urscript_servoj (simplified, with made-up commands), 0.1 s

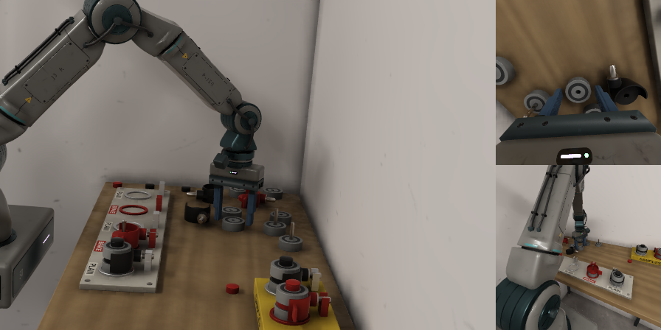R joints -8 36 15 97 -12 48 -43, 570 172 26, 1 0 -100, -94 33 -1, 63. Torso joints 463. Camera 534 -1403 543, 4 97 -24, 100 -2 8
servoj([-0.1415, 0.6236, 0.2546, 1.6855, -0.2015, 0.8457, -0.7496])
rq_move(109)
set_torso([0.463])

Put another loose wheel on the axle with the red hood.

servoj([-0.1363, 0.6220, 0.2580, 1.6903, -0.1972, 0.8377, -0.7543])
rq_move(156)
